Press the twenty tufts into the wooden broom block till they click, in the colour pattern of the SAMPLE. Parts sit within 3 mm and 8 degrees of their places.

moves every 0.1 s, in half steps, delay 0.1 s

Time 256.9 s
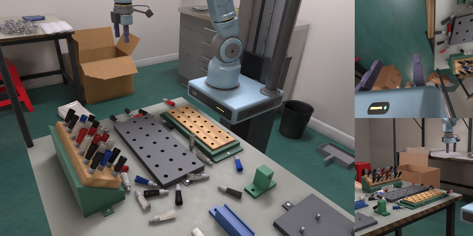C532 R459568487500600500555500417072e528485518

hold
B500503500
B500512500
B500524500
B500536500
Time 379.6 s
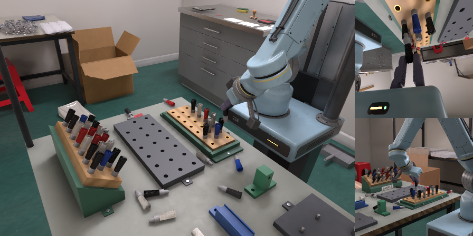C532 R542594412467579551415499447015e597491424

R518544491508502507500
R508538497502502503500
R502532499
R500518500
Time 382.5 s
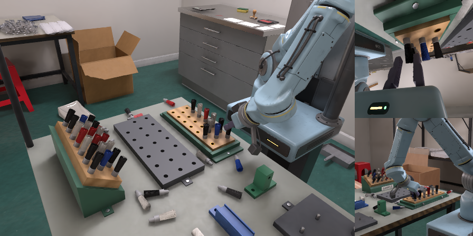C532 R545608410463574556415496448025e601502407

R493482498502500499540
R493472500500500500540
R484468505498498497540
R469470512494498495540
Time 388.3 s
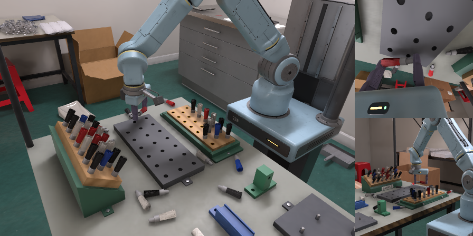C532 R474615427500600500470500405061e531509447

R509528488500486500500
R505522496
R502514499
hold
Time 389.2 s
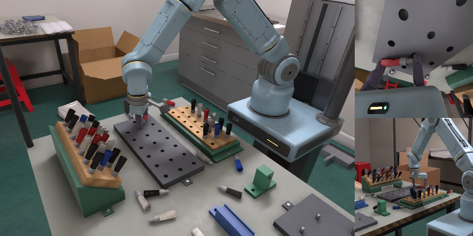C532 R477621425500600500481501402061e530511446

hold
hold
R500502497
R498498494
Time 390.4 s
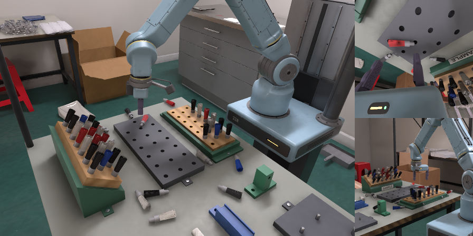C532 R478608426495600496510497401072e537503453

R506496508495464506460
R506500508496464505464
R503500508496466505500
R505500509495464506500
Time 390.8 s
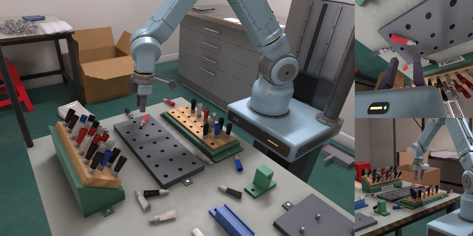C532 R479606427492599491539494408027e537501459

R506500511495464506500e498496540
R505500509496466508500e496498538
R505500509495466506500e497500535
R505500509495464506500e497502535
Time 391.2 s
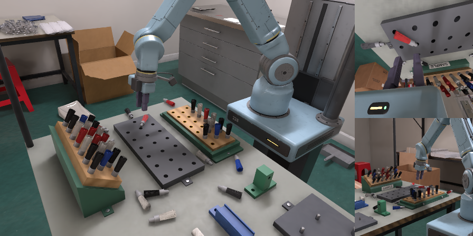C532 R480606429491598485560494420025e537501466

R505500509495464506500
R505500509495464506500
R505500509495464506500
R505500509495464506500
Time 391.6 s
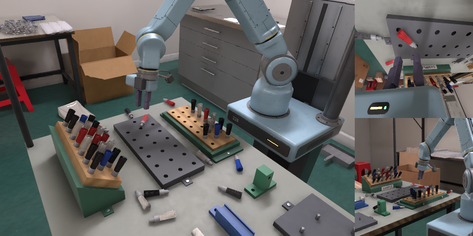C532 R481606431491597478582495442025e536501474

R505500509495466506500
R505502509496466508500
R505502509496466505500
R503502508496470505500
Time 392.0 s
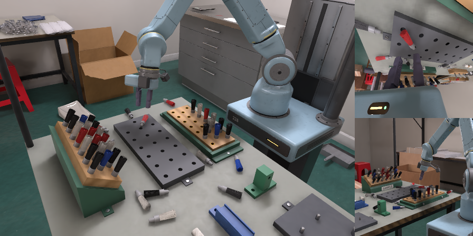C532 R482606433492596474593498463025e536502482

R500506507496476505500
R501512504497484502500
R500512503498492501500
hold
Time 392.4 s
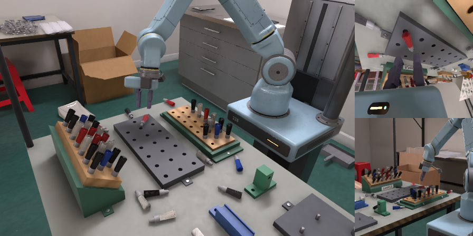C532 R482608435495595470598500482025e534505487

hold
hold
R499520496
R500540493502498499500
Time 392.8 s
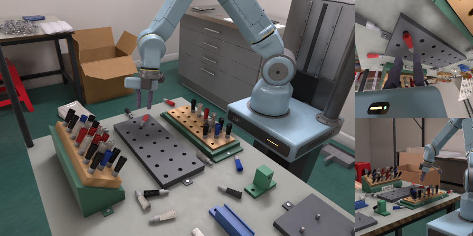C532 R482609435494595470598500482025e533505488

R500546490
R498536491
R500532493
R499528496
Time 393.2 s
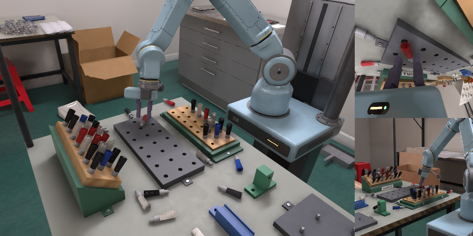C532 R482617433495595470599500483025e528510486

R500518497
R500508500
hold
R500502500500500500475
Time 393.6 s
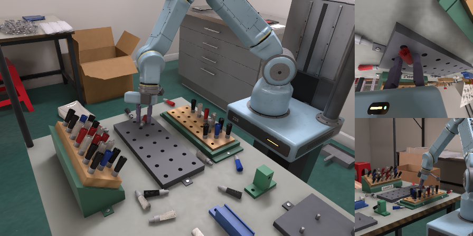C532 R482620432495595470599500483025e526512485

hold
hold
hold
hold
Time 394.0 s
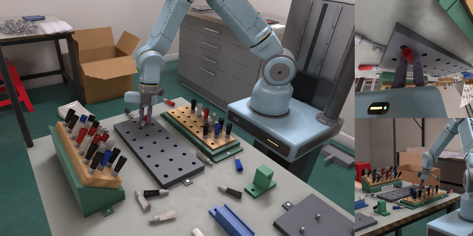C532 R482620432495595470599500483014e526512485

hold
hold
hold
R502482499
R504460499502502499500
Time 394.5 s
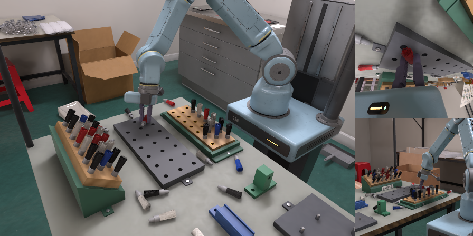C532 R482620432495595470599500483013e526512485

R512446499508504494500
R519448498515506491500
R526460495522510486500
R534472494528512481500
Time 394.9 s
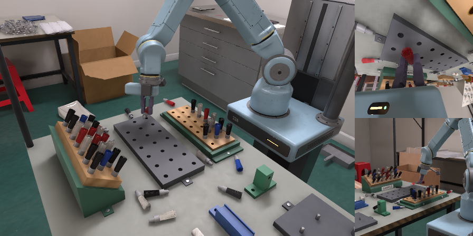C532 R484611432498597476598497480013e532505481

R538486494530514480500
R540494492531514481500
R538500494531514481500
R538500494531514478500
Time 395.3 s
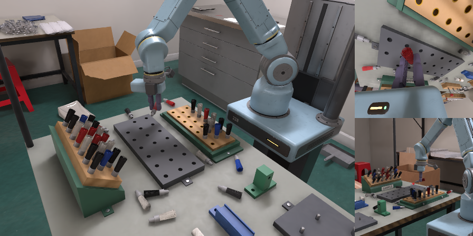C532 R492607431510599496594489469013e536501469

R536500495531514478500
R536500495530512480500
R538500494530512480500
R538500494530514480500
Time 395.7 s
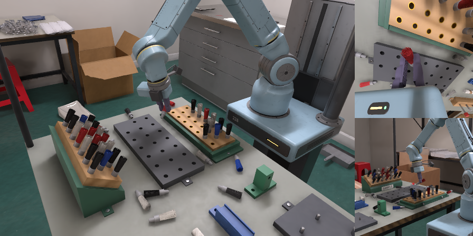C532 R500606429526595517588484456013e534503459

R538500491531514481500
R537500492531514481500
R538500494530514480500
R538502494530514480500
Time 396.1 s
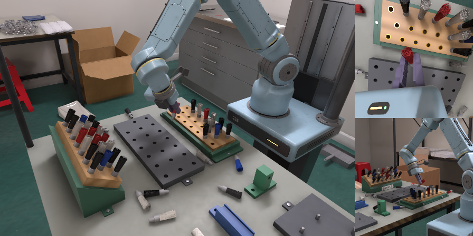C532 R508606428540586532582483445013e532507450

R538502494530514480500
R538500494530514480500
R536500495530514480500e480532475
R538500494530512480500
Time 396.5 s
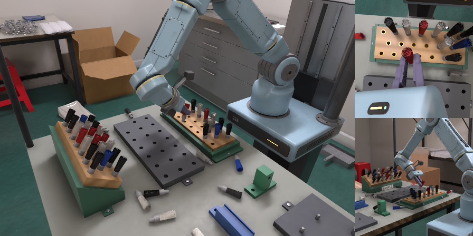C532 R517606426558567546571486431013e529513442

R538500494530514480500
R537500492530514480500
R534502494527512482500
R529504495523510484500
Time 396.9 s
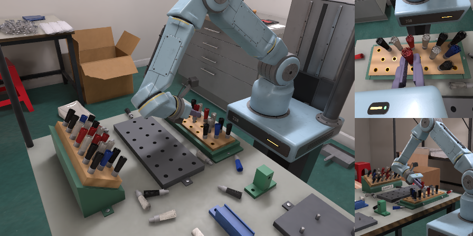C532 R525606425572546552562492422013e525520437

R520508497517508489500
R512512499510506493500
R507508500
R503504500502500499500
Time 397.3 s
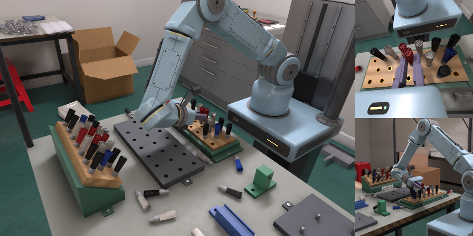C532 R529608424578534553557498418013e522526433

R500500500
hold
hold
R500504500
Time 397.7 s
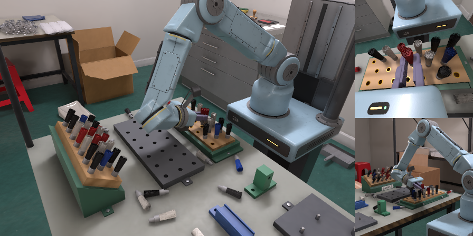C532 R530608424579532553556498417013e522526433

R500508500
R500512500
R500512500
R499514498
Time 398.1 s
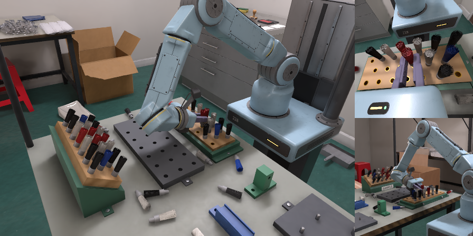C532 R530610424579532553556498417013e522527433

R500518500
R500524500
R500524500
R500522500
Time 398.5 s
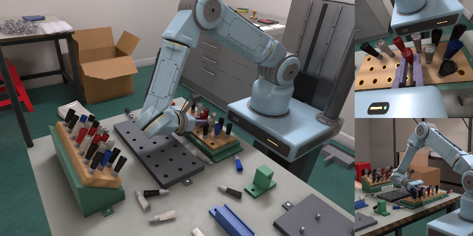C532 R530613424579531553556499417013e520530432

hold
hold
R500508500
R500500500
R500498500
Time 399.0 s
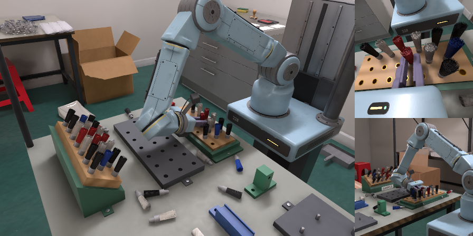C532 R530613424579531553556499417013e520530431

hold
hold
R500498500497500500512
hold
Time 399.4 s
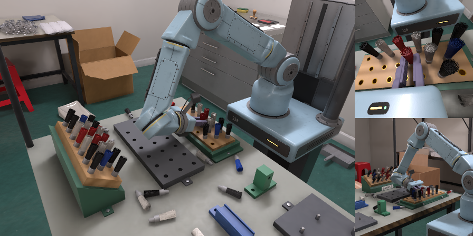C532 R530613424579532553556499417013e521530432

R500498500
R500500500500500500500
R502498499
R504494495
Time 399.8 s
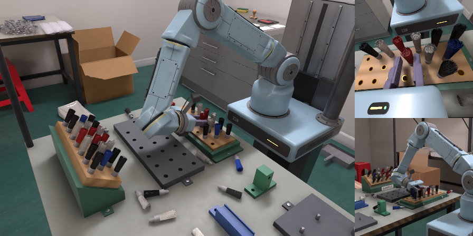C532 R530613424579532553556498417025e521529432

R504482495503500500500
R502466496
R500454500
R500448503498502501500
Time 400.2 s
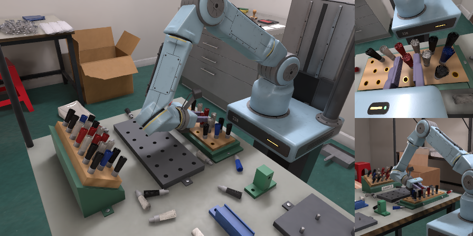C532 R531609423579532553556499417025e522527432

R496454508500504507500
R493466513503508513500
R487480520503514520500
R482492526502518526500
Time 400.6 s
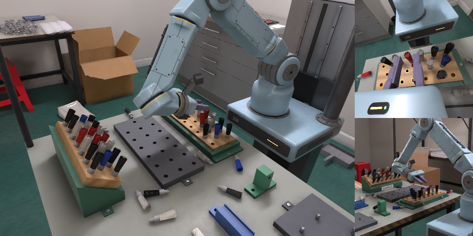C532 R530599425579537550552504415025e527518436

R479500531503522530500
R479502531504522532500
R479502531504522532500
R479502531504520532500
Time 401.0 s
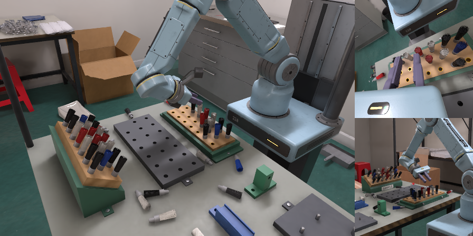C532 R525599432575554539536516408025e531511441

R479502531504520532500
R479500531503520533500
R478500534503522533500
R480500533504522532500
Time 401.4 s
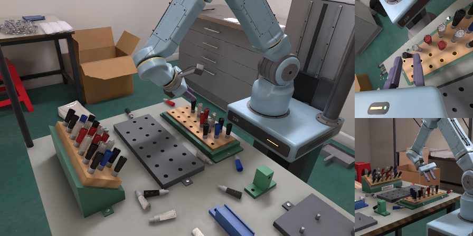C532 R521599439565570529516525405025e537504446

R479500531504520532500
R479500531504520532500
R477500533502522532500
R477500533503522530500
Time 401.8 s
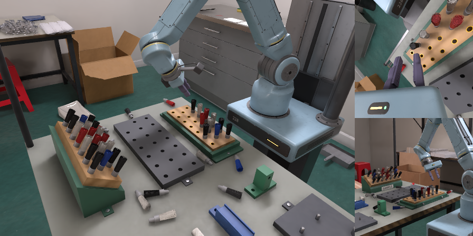C532 R517599445553582523496529405025e544498451

R479500531504520532500
R479500531504520532500
R480500533504520532500
R478500534504522532500
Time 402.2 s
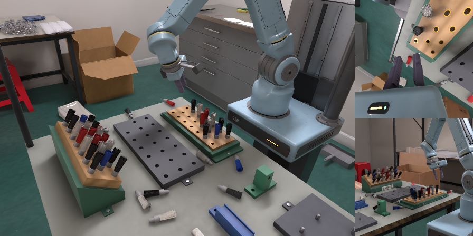C532 R512599452536592518474528408025e550494454

R480498533503522533500
R480500533503520533500
R479502531504520532500
R479506531504522532500
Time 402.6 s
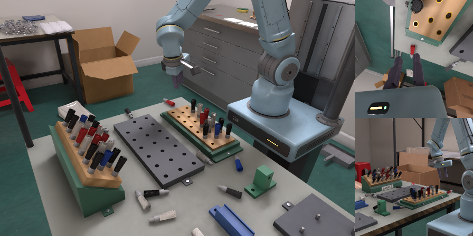C532 R507599460512598517451521415025e556490457

R478518534504522532500
R480530533504520532500
R480540530505520529500
R484544528502518526500
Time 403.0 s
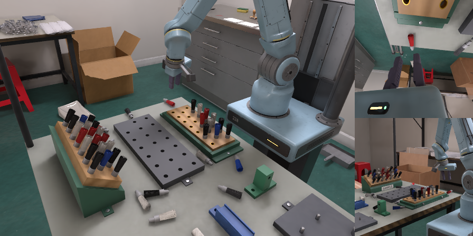C532 R503604468492598520434510425025e557489456

R484542522501514522500
R489534516502510516500
R495524509502506509500
R498510504501502504500
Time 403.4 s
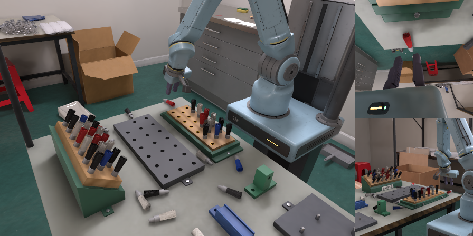C532 R500612472481596522427501432025e552493451

hold
hold
R498520504
R495540506500502500500
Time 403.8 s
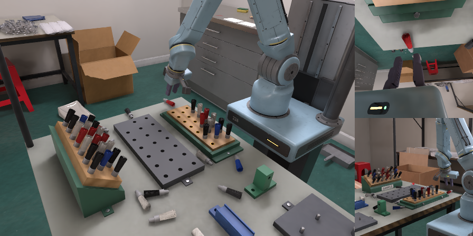C532 R500613472479595523426500432025e551494450

R493544508
R493536508
R496532505
R497528502
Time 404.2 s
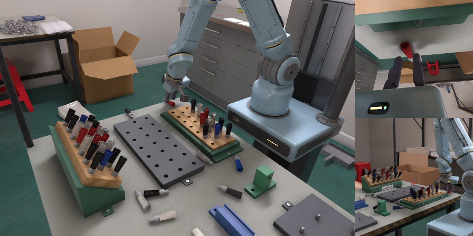C532 R498622474480595523426500433025e543500448

R498516501
R498508501
hold
R500502500500500500475
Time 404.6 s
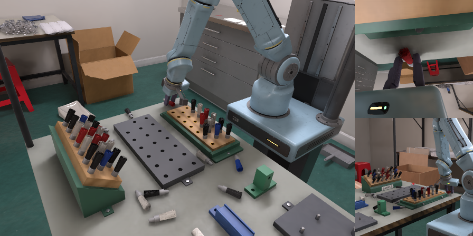C532 R498625474480595523426500433025e539502447

hold
hold
hold
hold
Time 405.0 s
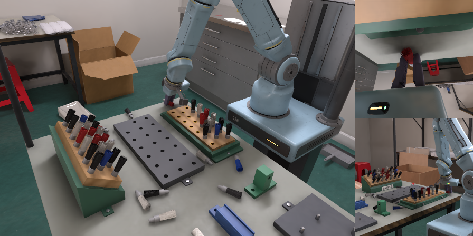C532 R498625474480595523426501433013e539502447

hold
hold
hold
R499482498
R502458496499498498500
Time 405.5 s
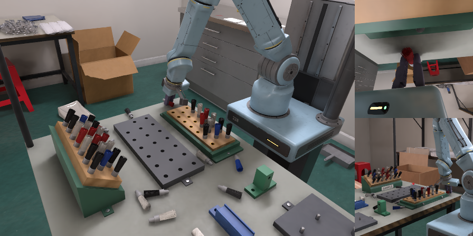C532 R498625474480595523426501433013e539502447

R507440492497496492500
R510436487495492484500e549454561
R513436477492488476500
R516438472488486471500
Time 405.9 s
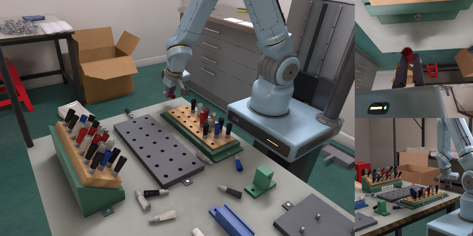C532 R499616473483596521427502431013e548494454

R520448467486486468500
R520462467487486467500
R517480467488484469500
R519490465486484468500
